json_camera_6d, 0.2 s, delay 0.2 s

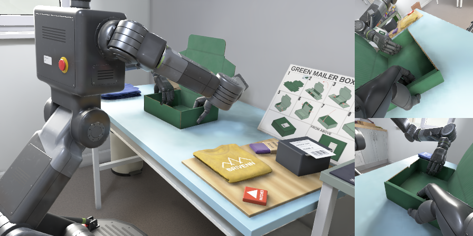R 83 6 1362, -39 92 4, -71 -33 62, 3, tips 16 36 124, 19 55 124, 4 54 122, -12 57 120, -28 61 109. L -83 -66 1548, -14 93 35, -64 -35 68, 27, tips 15 -28 123, 21 -69 125, 4 -71 125, -12 -71 121, -27 -68 109. Base. Camera 1253, 4 -94 -34
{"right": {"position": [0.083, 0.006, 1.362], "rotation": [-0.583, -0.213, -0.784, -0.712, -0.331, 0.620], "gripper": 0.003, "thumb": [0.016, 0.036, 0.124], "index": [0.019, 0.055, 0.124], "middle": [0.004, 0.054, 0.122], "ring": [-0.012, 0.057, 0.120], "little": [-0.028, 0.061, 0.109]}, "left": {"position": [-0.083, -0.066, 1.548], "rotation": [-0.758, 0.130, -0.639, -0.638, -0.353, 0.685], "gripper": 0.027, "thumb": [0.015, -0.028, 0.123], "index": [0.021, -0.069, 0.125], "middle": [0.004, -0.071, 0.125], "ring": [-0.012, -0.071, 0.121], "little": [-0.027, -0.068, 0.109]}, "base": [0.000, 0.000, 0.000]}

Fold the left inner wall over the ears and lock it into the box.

{"right": {"position": [0.082, 0.017, 1.362], "rotation": [-0.582, -0.258, -0.771, -0.692, -0.341, 0.636], "gripper": 0.000, "thumb": [0.020, 0.070, 0.107], "index": [0.020, 0.039, 0.117], "middle": [0.004, 0.052, 0.121], "ring": [-0.012, 0.056, 0.120], "little": [-0.027, 0.061, 0.109]}, "left": {"position": [-0.086, -0.067, 1.553], "rotation": [-0.763, 0.128, -0.633, -0.646, -0.150, 0.749], "gripper": 0.009, "thumb": [0.017, -0.044, 0.119], "index": [0.021, -0.055, 0.121], "middle": [0.004, -0.063, 0.123], "ring": [-0.012, -0.068, 0.121], "little": [-0.028, -0.066, 0.109]}, "base": [0.000, 0.000, 0.000]}
